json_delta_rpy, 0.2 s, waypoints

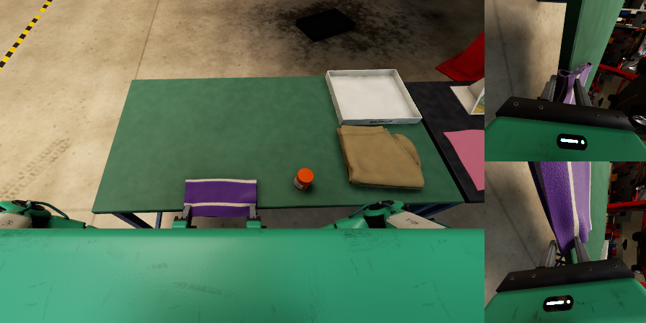R 369 -37 781, 87 -1 -49, 49 0 87, 36. L 368 199 783, 87 0 -49, 49 1 87, 36. Base. Head 0 60. Camera 119 1 1603, 50 0 -87, 0 -100 0

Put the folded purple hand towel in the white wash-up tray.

{"right": {"position": {"x": 1.9, "y": -0.6, "z": 2.1}, "rotation": {"roll": -0.1, "pitch": -0.2, "yaw": 0.0}}, "left": {"position": {"x": 2.1, "y": 0.7, "z": 2.1}, "rotation": {"roll": 0.1, "pitch": 0.3, "yaw": 0.0}}, "base": {"forward": 0.3, "left": 0.0, "turn_left": 0.0}}
